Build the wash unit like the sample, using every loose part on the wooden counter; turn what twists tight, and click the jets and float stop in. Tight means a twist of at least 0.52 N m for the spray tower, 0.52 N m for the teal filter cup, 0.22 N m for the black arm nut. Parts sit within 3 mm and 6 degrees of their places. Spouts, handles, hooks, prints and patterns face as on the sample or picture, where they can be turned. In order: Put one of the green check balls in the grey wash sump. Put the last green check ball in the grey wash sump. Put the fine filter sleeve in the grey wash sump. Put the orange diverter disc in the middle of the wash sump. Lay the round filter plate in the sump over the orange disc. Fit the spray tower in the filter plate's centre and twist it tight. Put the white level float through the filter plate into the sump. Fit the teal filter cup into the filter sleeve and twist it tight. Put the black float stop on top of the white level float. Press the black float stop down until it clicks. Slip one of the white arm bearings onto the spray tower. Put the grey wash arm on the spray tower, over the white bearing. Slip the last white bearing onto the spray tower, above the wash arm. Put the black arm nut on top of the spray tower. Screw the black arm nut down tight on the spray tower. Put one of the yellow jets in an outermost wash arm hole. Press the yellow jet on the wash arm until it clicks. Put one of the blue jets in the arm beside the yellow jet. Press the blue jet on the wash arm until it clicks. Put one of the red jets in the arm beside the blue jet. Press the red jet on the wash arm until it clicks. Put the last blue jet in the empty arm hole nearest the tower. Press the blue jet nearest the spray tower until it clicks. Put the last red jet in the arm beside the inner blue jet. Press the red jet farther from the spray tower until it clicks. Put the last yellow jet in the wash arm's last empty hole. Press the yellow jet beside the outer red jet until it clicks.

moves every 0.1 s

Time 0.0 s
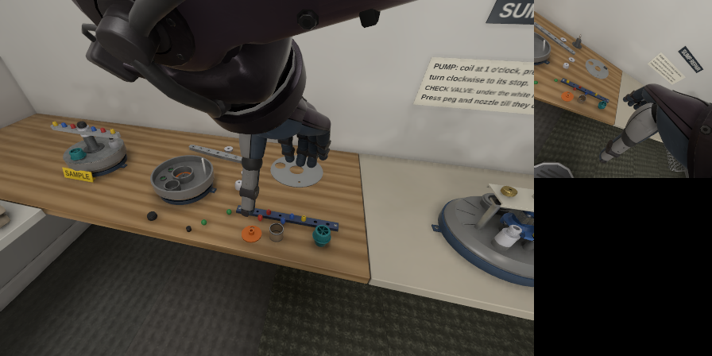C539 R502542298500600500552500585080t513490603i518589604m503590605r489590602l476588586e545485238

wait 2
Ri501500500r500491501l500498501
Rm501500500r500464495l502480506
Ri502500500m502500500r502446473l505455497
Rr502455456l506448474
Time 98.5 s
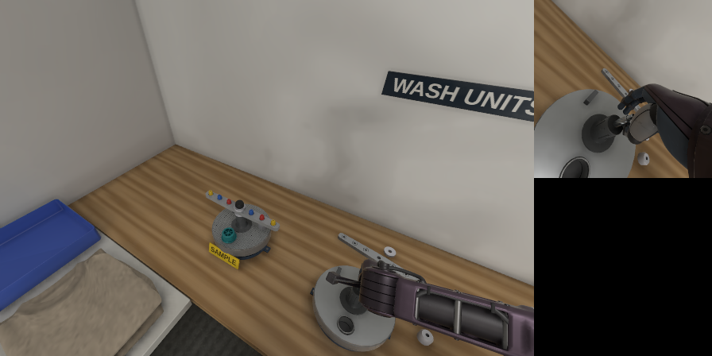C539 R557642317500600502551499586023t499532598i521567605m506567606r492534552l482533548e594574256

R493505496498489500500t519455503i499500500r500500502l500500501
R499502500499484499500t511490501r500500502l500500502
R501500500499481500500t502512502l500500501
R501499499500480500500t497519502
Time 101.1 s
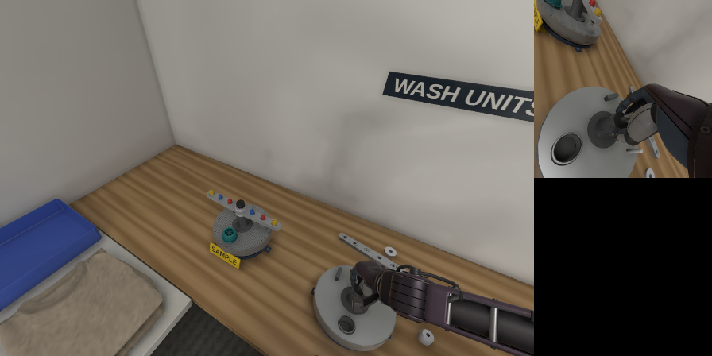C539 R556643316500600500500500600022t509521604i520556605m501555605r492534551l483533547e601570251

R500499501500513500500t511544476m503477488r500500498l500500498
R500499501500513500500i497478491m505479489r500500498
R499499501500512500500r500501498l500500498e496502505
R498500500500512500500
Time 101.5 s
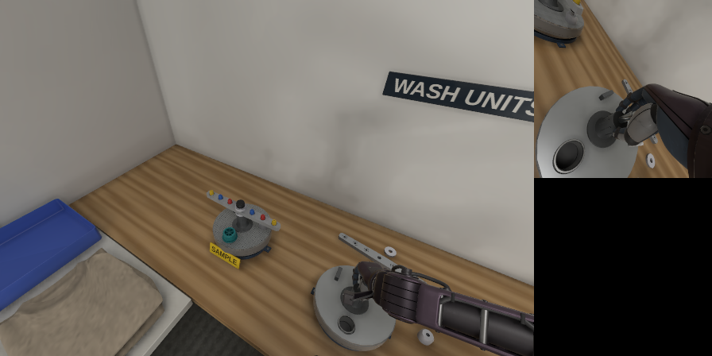C539 R556643316500600500517500599022t509521604i520556605m503555605r492534549l482533545e599573252

R499500500500513500500
R499499500500513500500
R500499500500513500500t513543475r500501499l500501499
R500500500500513500500
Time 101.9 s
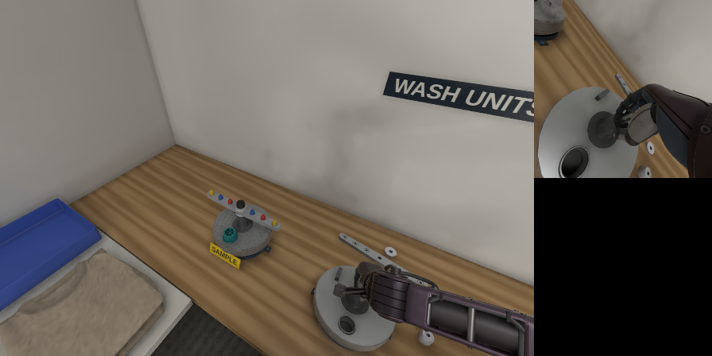C539 R556643316500600500533500594022t507521604i519555605m503555605r492535548l482533544e598575253

R500499500500513499500
R500499500500513499500e493502508
R500499500500513500500e493498509
R500499500500509500500t516543474i498478490m501477487r499501499l500501500
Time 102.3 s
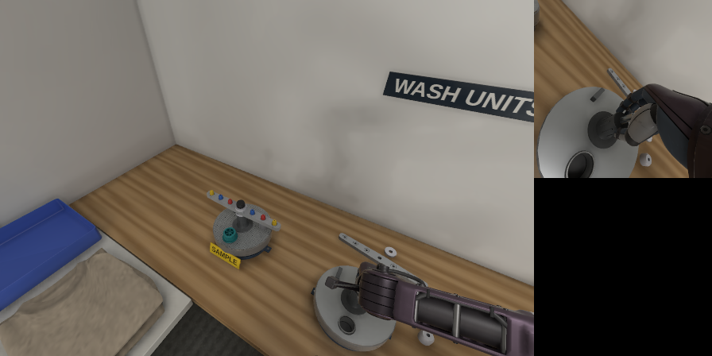C539 R556644316500600500549500587022t506521604i519555605m503556606r492536547l482534543e595576256

hold
hold
R498499501i489479490
Rt514543474i488478489
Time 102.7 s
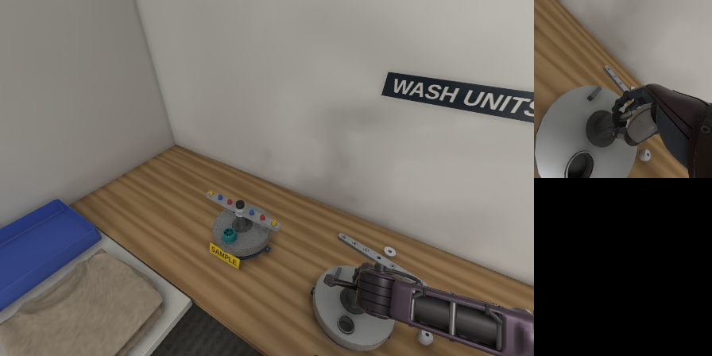C539 R556644316500600500552500585020t510521604i527552604m505555605r491536547l482535543e594576257

Rt508525491i492486494m500488495
Rt501500500i502497499m501500500e500494503
Rt501498500i504500499m500502500
Rt501497500i503504500m500504500
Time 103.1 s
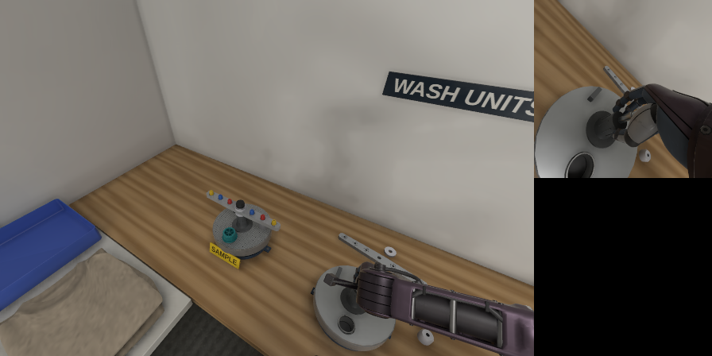C539 R556643316500600500552500586024t508518604i527553604m505556605r491536547l482535543e594574258

Rt503492500i502511500m500510500r500500501l500500501
Rt504490500i499513501m500514500r500498505l500500503
R499500500500496500500t503493500i494510501m500508500r500499503l500499503
R499500499500489500500t502498500r500498505l501498505
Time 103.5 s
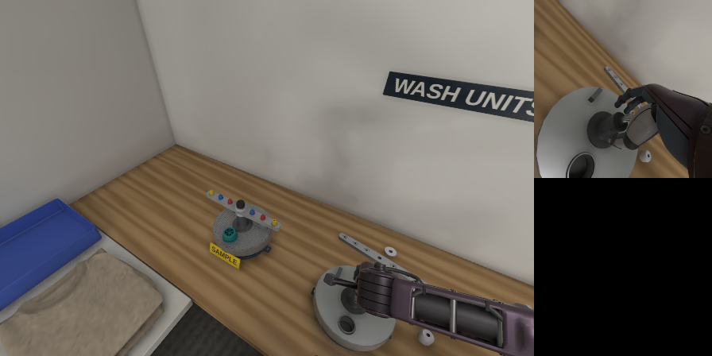C539 R556643316500600500550500586045t512510604i527565605m505569605r491535550l481535545e595574257

R499499499500483500500i494502501r500500503
R499499499500481500500t501502501l500500502e508490493
R499500500500481500500i498500500r500500502l500500501
R498500500500481500500t500501500i499500500l500500501
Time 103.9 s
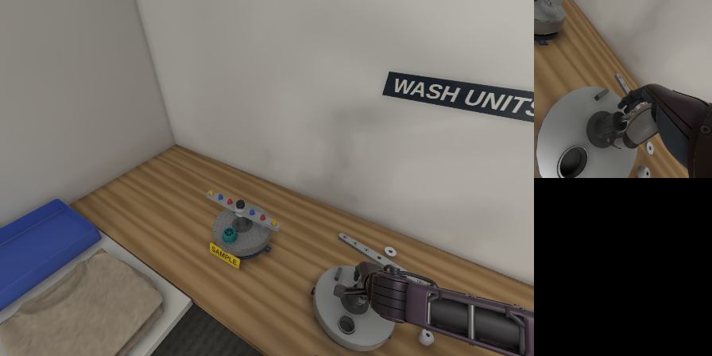C539 R556643316500600500528500596044t513511605i521567606m505568605r491535553l481534548e598571255

R498500500500480500500l501499502
R499499500500480500500r500500501l501500501
R499499500500481500500
R499499500500481500500e503487499
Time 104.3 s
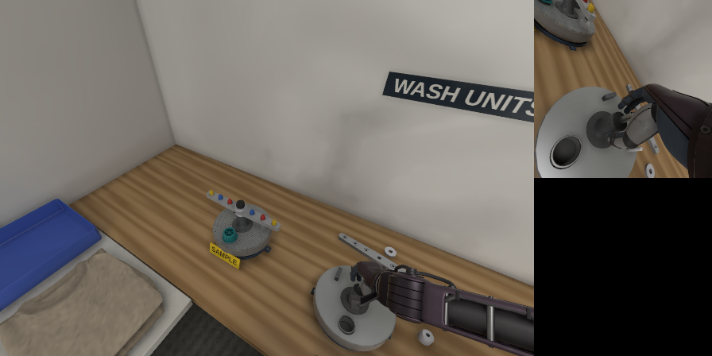C539 R556643317500600500500500600044t513511604i520568606m505568605r491534555l482533550e600568252

R498500499500481500500r500499501
R498499500500481500500
R498499500500485500500t500505500i499495500m501495500
R499500500500491500500
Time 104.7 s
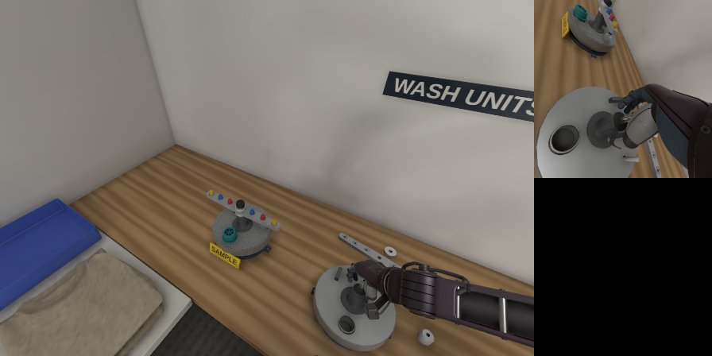C539 R556643316500600500477500597044t513511604i520568606m505568605r491534556l482533550e600563253

Ri500495500m500495500
Rt500504500i500494500m500495500
R499499500500501500500t500504500i500494500m500495500
Ri500494500m500495500
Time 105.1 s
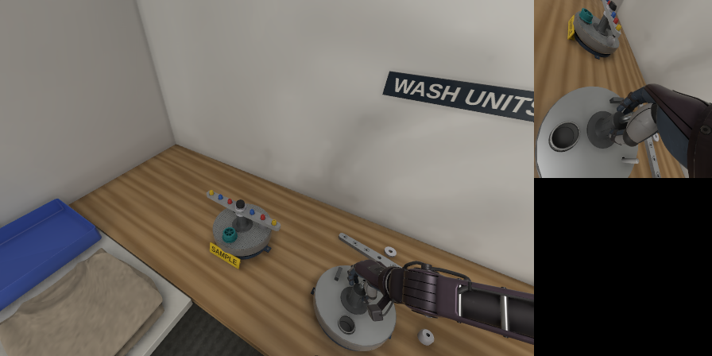C539 R556643316500600500472500596030t513517604i520559606m505560605r491533556l482533550e600562253

Rt500499500i500494500m500495500
Rm500495500
Rt500501500i500498500m500499500
Rt501510498i499495498m500496498r500500499
Rt501519496i499491497m499493497r500500497l500500498
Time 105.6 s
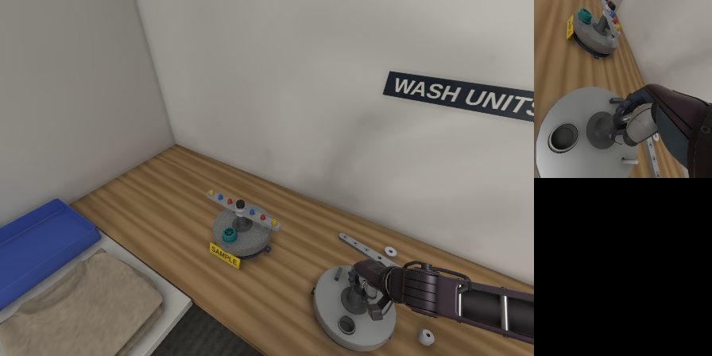C539 R556643316500600500473500596027t513517604i520556606m505557606r491533556l482533550e600562253

Rt502524494i498487496m499489496
Rt502522494m499490496
R499499499500503500500t503532487i497481493m500484493r500500498l501500498
R499499500500508500500t505542478i497476489m500479489r500500498
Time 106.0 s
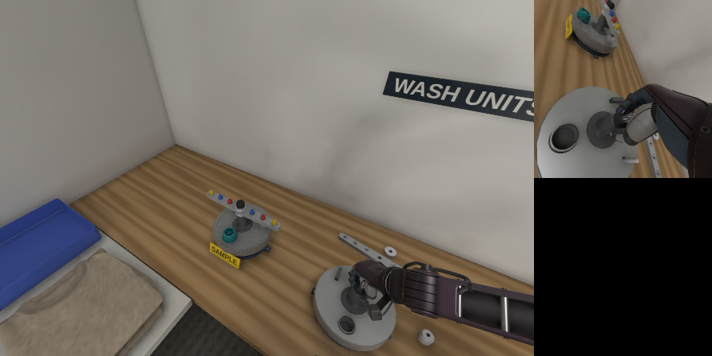C539 R556643316500600500475500597023t512520604i520556606m505556605r491533552l482533547e601562252

R499500500500511500500i497475489r500500498l501500498
R499499500500512499500t507543476i497473488m500477488r500500498l500500498
R501499501500513499500t510543476i500473488r500500498
R501499501500513500500r500500498l500500498e498506501
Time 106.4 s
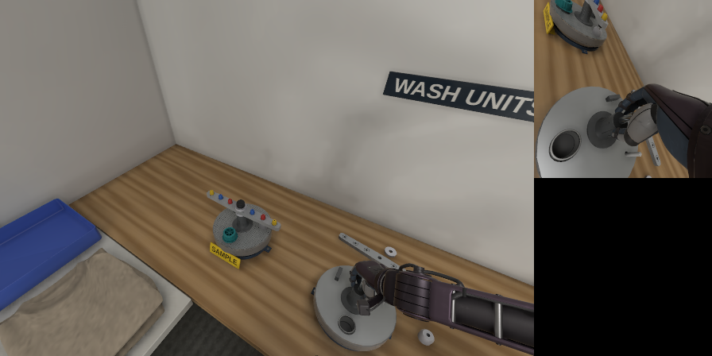C539 R556643316500600500492500600022t510520604i521554605m505555605r492533550l482533545e601566252

R499499500500513500500
R498500499500513500500t509538482i495479491m498480490r500501498l500501498
R499500499500513500500t510535485i495481493m498481492
R500499500500513499500t513538481i496479491m499479490
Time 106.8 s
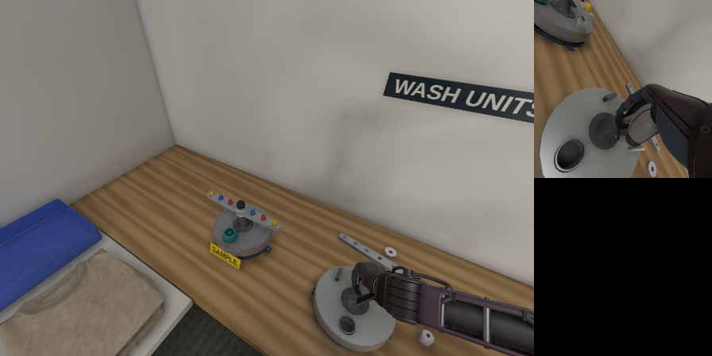C539 R556644316500600500509500600022t504520603i518554605m502556605r492534548l482534543e600570252

R502499500500513499500t516542477i499476489m503477488r500501499l500501499
R502500499500513500500t517544476i498476489m500476487
R500499498499511500500t517545475r500501499e496502505
R500499498499508499500t518544475i497476489r500501500
